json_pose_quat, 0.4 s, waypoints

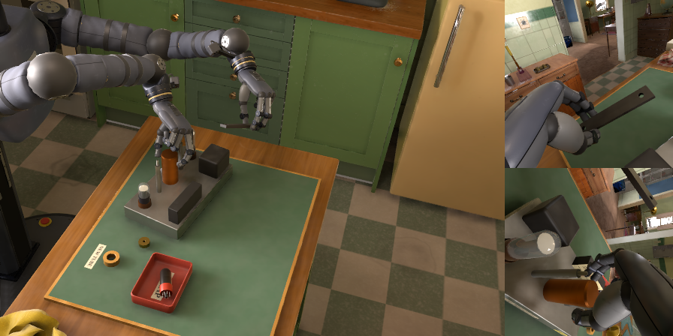R 535 -117 130, -14 -48 -86, 96 -28 0, 52, tips 15 13 125, 24 80 126, 7 80 126, -10 40 62, -21 39 57. L 716 -16 197, -1 -52 -86, -86 45 -26, 15, tips 14 -32 124, 23 -62 126, 6 -63 125, -10 -43 55, -22 -42 51. Camera 881 -1162 1073, -10 74 -66, 98 19 7
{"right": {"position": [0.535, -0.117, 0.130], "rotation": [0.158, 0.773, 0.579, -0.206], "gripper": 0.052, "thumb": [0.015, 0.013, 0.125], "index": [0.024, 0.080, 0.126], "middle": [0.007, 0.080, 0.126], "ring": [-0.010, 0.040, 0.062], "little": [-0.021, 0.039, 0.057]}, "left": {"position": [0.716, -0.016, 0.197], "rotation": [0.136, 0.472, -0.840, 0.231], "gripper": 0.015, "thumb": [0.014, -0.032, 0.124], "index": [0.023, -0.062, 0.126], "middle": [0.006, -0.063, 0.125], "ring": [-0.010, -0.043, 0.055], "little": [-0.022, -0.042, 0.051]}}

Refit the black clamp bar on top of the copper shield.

{"right": {"position": [0.534, -0.123, 0.188], "rotation": [0.139, 0.778, 0.584, -0.184], "index": [0.023, 0.081, 0.126], "middle": [0.006, 0.080, 0.126], "ring": [-0.010, 0.040, 0.066], "little": [-0.021, 0.039, 0.059]}, "left": {"position": [0.716, -0.016, 0.198], "gripper": 0.000, "thumb": [0.017, -0.048, 0.119], "index": [0.022, -0.051, 0.122], "middle": [0.006, -0.057, 0.123], "ring": [-0.010, -0.042, 0.056], "little": [-0.022, -0.042, 0.050]}}
